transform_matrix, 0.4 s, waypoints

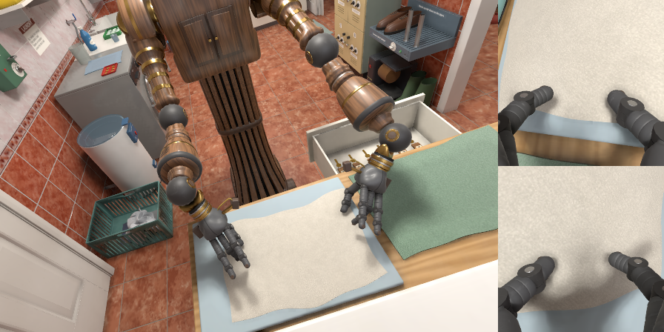R 781 -115 238, 44 38 -82, 88 0 47, 53, tips 0 -36 144, 23 100 131, 0 35 147, -23 100 131. L 782 211 237, 35 -67 -65, -88 0 -48, 53, tips 0 36 145, 23 -100 132, 0 -35 147, -23 -100 132. Camera 1169 -10 934, -70 -1 -71, 22 95 -23
right matrix: -0.174 0.883 0.436 0.781 0.926 -0.003 0.377 -0.115 0.334 0.469 -0.817 0.238; gripper: 0.053; thumb: 0.000 -0.036 0.144; index: 0.023 0.100 0.131; middle: 0.000 0.035 0.147; ring: -0.023 0.100 0.131
left matrix: -0.319 -0.880 0.353 0.782 -0.739 -0.002 -0.673 0.211 0.593 -0.475 -0.650 0.237; gripper: 0.053; thumb: 0.000 0.036 0.145; index: 0.023 -0.100 0.132; middle: 0.000 -0.035 0.147; ring: -0.023 -0.100 0.132

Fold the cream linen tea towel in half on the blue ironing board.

right matrix: -0.174 0.884 0.434 0.782 0.927 -0.002 0.376 -0.114 0.333 0.468 -0.819 0.237; gripper: 0.056; thumb: 0.000 -0.038 0.145; index: 0.023 0.104 0.128; ring: -0.023 0.104 0.128
left matrix: -0.320 -0.879 0.354 0.783 -0.742 0.000 -0.671 0.211 0.590 -0.477 -0.652 0.237; gripper: 0.055; thumb: 0.000 0.038 0.145; index: 0.023 -0.103 0.128; ring: -0.023 -0.103 0.128
